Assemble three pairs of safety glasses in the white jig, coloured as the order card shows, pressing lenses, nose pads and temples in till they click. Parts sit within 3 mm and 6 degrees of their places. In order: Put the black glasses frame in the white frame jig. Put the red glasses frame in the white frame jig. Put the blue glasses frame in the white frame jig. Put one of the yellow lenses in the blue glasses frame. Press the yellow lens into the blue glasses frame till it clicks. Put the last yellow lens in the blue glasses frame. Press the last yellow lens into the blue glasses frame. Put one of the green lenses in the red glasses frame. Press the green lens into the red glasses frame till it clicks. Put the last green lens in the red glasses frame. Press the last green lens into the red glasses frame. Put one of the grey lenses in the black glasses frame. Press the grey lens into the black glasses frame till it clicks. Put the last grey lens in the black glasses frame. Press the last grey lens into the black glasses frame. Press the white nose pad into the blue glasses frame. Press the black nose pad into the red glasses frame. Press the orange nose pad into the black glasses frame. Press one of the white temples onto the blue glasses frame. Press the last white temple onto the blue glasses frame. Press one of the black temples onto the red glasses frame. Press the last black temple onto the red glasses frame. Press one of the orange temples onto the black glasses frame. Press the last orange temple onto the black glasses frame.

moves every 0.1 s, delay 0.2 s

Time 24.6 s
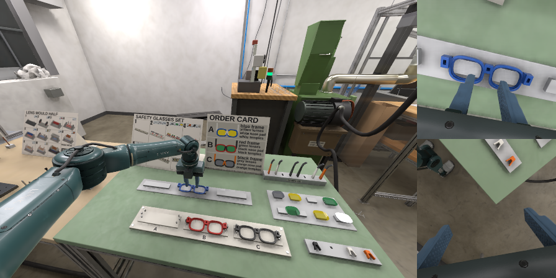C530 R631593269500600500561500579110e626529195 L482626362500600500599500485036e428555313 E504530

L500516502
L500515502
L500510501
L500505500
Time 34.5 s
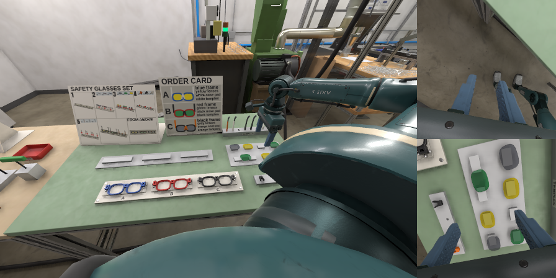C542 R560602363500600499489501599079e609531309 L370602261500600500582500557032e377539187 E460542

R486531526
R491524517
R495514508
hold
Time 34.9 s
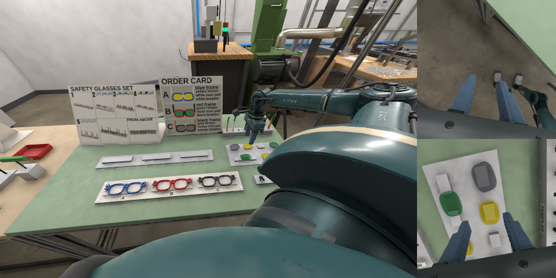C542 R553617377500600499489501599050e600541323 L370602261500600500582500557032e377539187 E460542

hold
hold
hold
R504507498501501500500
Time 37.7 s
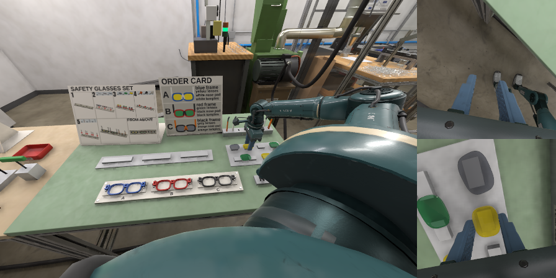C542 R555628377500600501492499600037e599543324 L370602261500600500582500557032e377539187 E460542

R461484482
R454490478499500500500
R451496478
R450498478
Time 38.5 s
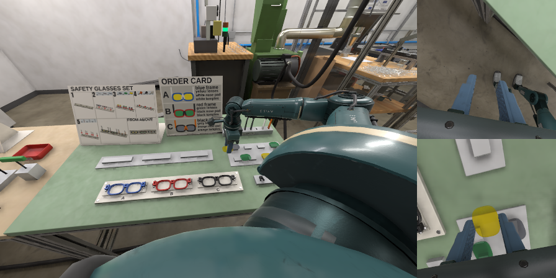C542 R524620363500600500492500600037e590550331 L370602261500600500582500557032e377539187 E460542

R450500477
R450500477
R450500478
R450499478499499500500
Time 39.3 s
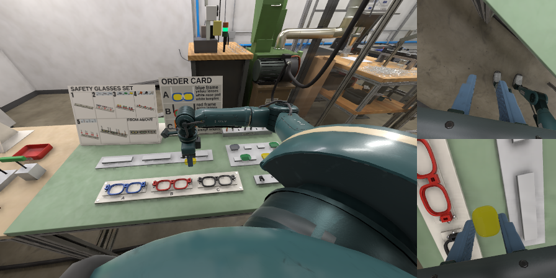C542 R481620345500600500491500600037e556563344 L370602261500600500582500557032e377539187 E460542

R451500478
R450499478
R449499478
R450499477
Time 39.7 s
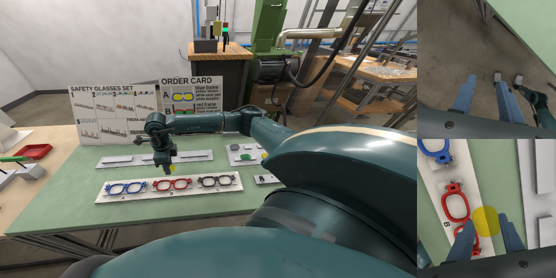C542 R460620336500600500491500600037e534566343 L370602261500600500582500557032e377539187 E460542

R451500478
R450501478
R451502478
R452503479500499501500
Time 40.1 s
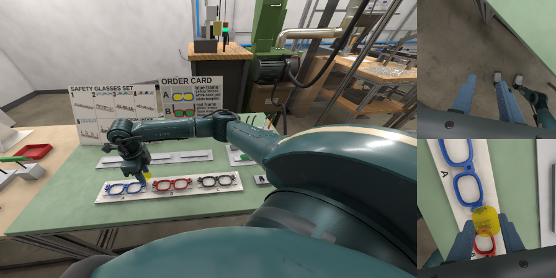C542 R439619326500600500491500600037e512566337 L370602261500600500582500557032e377539187 E460542

R463507484
R475509489
R487506495
hold
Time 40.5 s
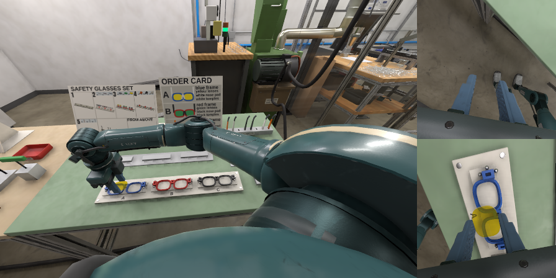C542 R420621318500600500490500600037e494565326 L370602261500600500582500557032e377539187 E460542

hold
hold
hold
R497505503500501500500
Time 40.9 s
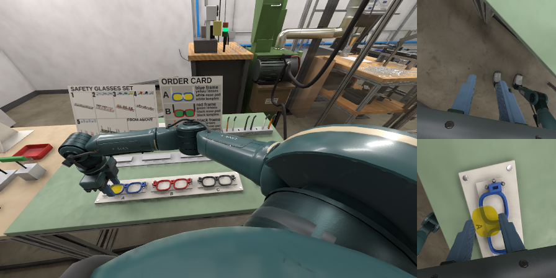C542 R417623317500600500490500600037e491565323 L370602261500600500582500557032e377539187 E460542

R494509507500502500500
R493510508
R494508507500501500500
R496506504
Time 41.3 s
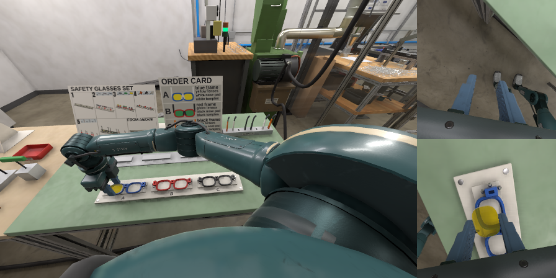C542 R415625319500600500492500600037e490565322 L370602261500600500582500557032e377539187 E460542

R498505502
hold
R500502500500500500514
R500501500500500500506
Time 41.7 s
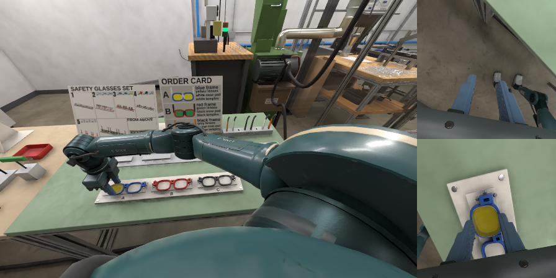C542 R414628320500600500493500600037e488565320 L370602261500600500582500557032e377539187 E460542

hold
hold
hold
R500497500
R500495500500500500484
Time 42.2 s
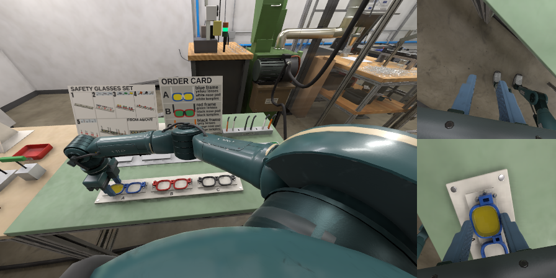C542 R414628320500600500493500600043e488566320 L370602261500600500582500557032e377539187 E460542

R500496500
hold
hold
hold
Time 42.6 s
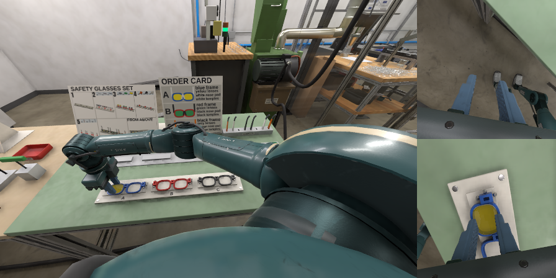C542 R414627320500600500493500600027e488565321 L370602261500600500582500557032e377539187 E460542

R500502500
R500504500
R500505500
R500504500
R500503500
R500504500
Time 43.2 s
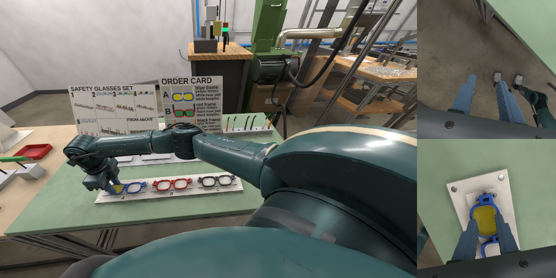C542 R414628320500600500493500600027e488566320 L370602261500600500582500557032e377539187 E460542

hold
hold
R500498500
R503491500
R515482504
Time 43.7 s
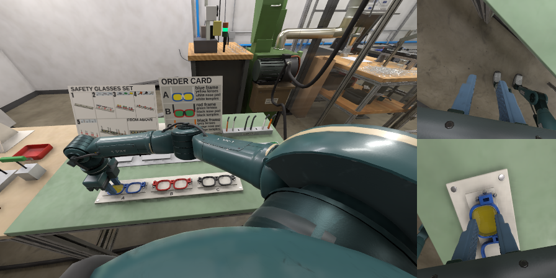C542 R414628320500600501493499600027e488566320 L370602261500600500582500557032e377539187 E460542

R529479508
R543483512
R551490513
R555496514
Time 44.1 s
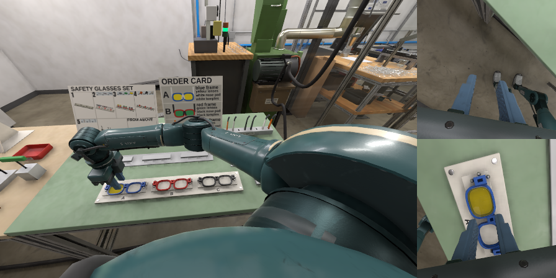C542 R422621322499600500493499600027e494565327 L370602261500600500582500557032e377539187 E460542

R555499514
R556500515500499499500
R555500515500499499523
R555501514
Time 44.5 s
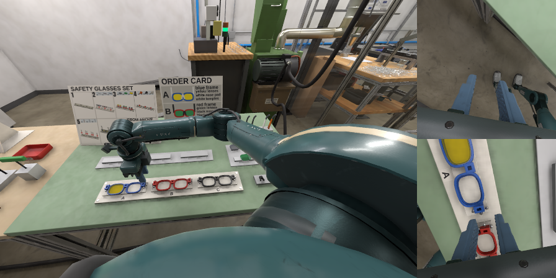C542 R444619328499600501493499600027e515566339 L370602261500600500582500557032e377539187 E460542

R555501514
R555501514
R555501514
R555501514
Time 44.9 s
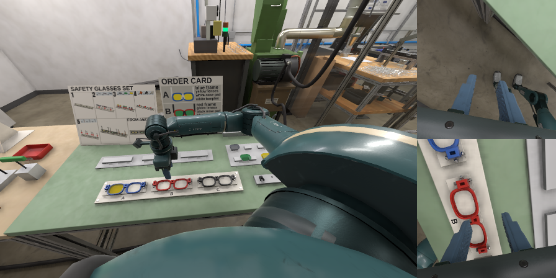C542 R467619334499600501492499600050e538565344 L370602261500600500582500557032e377539187 E460542

R555500514500499500500
R554500514
R554501515
R553501514
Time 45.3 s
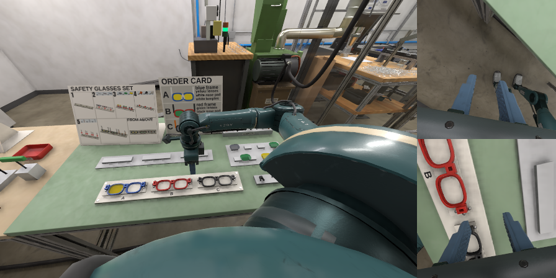C542 R490619339499600501491499600050e562561343 L370602261500600500582500557032e377539187 E460542

R553500514
R554500514500499499500
R554500514
R553501514
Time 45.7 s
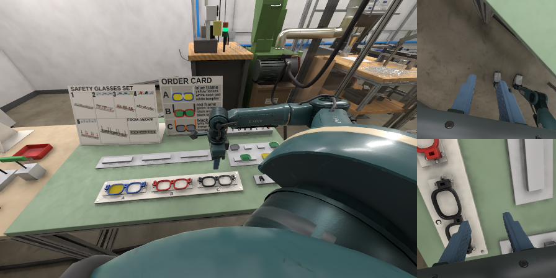C542 R513619345500600500491500600050e584553335 L370602261500600500582500557032e377539187 E460542

R553501514
R553501514500500500500
R553500515
R553501515
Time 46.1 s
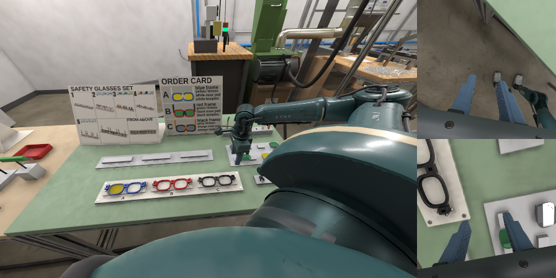C542 R536619350500600500490500599050e599542323 L370602261500600500582500557032e377539187 E460542

R554502515500499500500
R553503515e512487479
R550504514
R540507511501500500500
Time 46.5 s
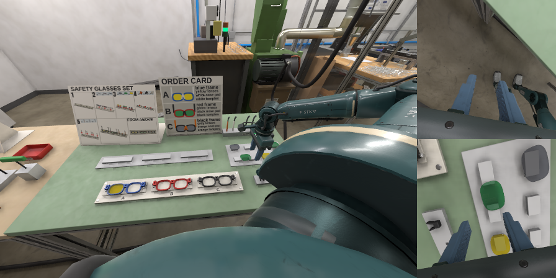C542 R559620356500600500489500599050e607532312 L370602261500600500582500557032e377539187 E460542

R528510507
R514507504
hold
hold
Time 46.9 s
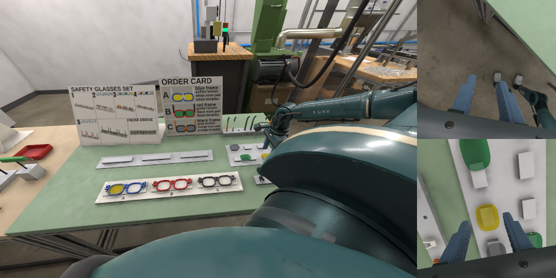C542 R574623360500600500489500599050e610529307 L370602261500600500582500557032e377539187 E460542

hold
R500500500
R500501500
R499508500500502500500
R499515499500504500500
R499514499
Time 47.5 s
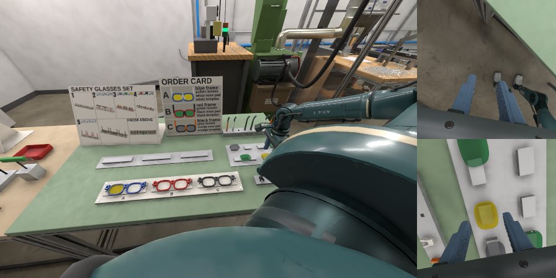C542 R574623360500600500488500599050e610529307 L370602261500600500582500557032e377539187 E460542

R499508500
hold
R500501500
R500501500500500500482
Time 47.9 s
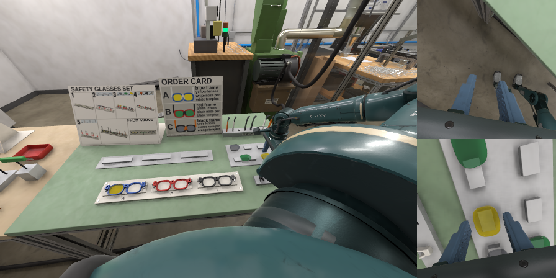C542 R574628360500600500492500600050e609531309 L370602261500600500582500557032e377539187 E460542

hold
hold
hold
hold
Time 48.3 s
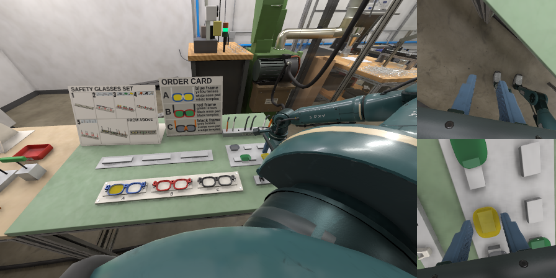C542 R574629360500600500492500600044e609531309 L370602261500600500582500557032e377539187 E460542

hold
R500495500500500500493
R498490499
R487484496
R473481491499500500504
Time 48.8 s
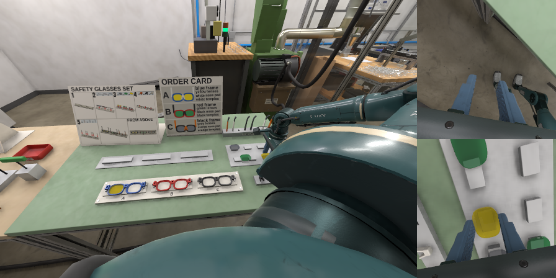C542 R574627360500600500492500600037e609531309 L370602261500600500582500557032e377539187 E460542

R460484488
R453490485
R449495484
R449498484
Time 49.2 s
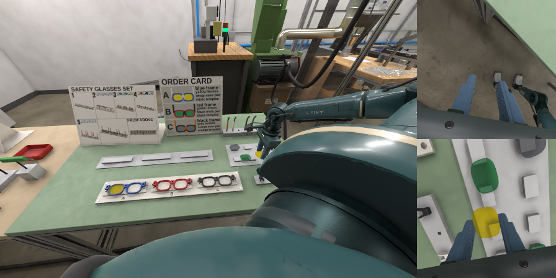C542 R561621356500600500492500600037e609530309 L370602261500600500582500557032e377539187 E460542

R449499484
R449500483
R448500483
R449499484
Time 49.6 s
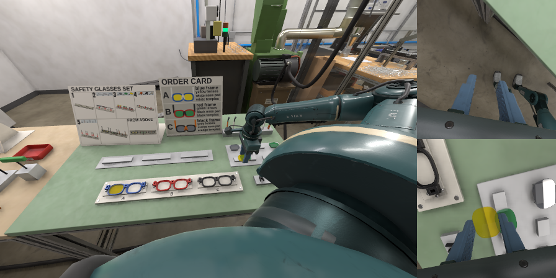C542 R540620350500600500492500600037e604537318 L370602261500600500582500557032e377539187 E460542

R449499485
R450500485
R449500484
R449499484e453522524
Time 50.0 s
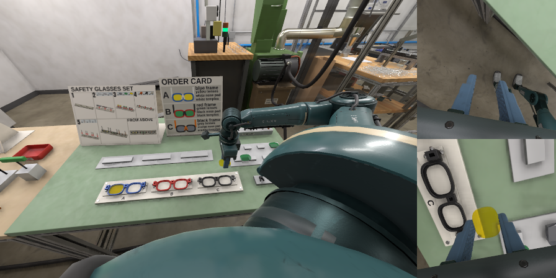C542 R518620344500600500492500600037e592549329 L370602261500600500582500557032e377539187 E460542

R449499485e450520521
R449499485
R449500484499500500500
R449500484
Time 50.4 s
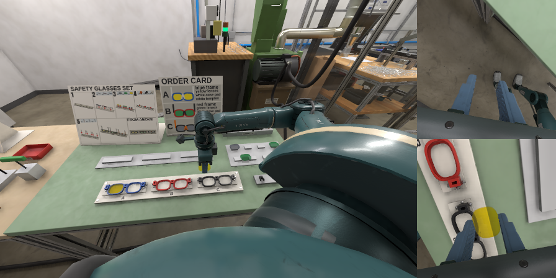C542 R496619337500600500492500600037e574558339 L370602261500600500582500557032e377539187 E460542

R449500484
R449500484
R448499485
R449499485
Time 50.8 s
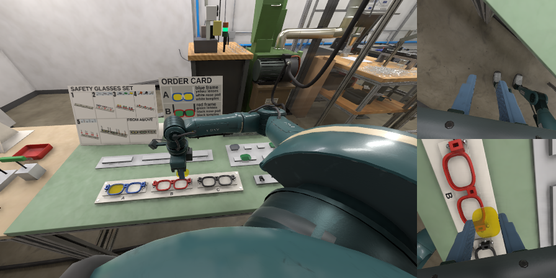C542 R475620331500600500493500600037e551565343 L370602261500600500582500557032e377539187 E460542

R448500484
R449501484
R450502485
R452503486
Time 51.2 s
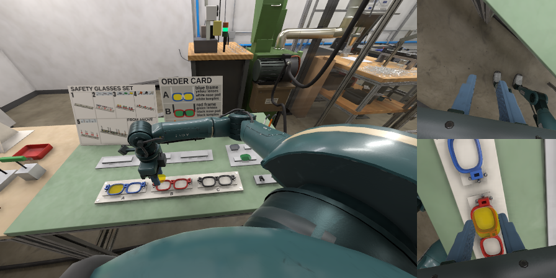C542 R455620325500600500493500600037e528568341 L370602261500600500582500557032e377539187 E460542

R462507488
R474509492
R487506497
R495503499
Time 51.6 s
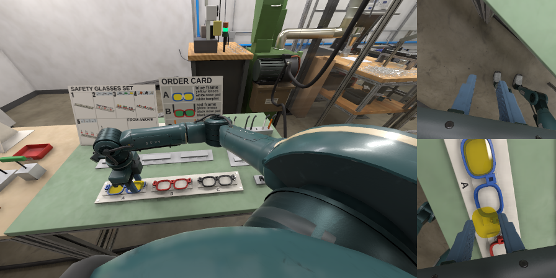C542 R435622319500600500493500600037e509568335 L370602261500600500582500557032e377539187 E460542

hold
R501500500
R500501501
R495507506
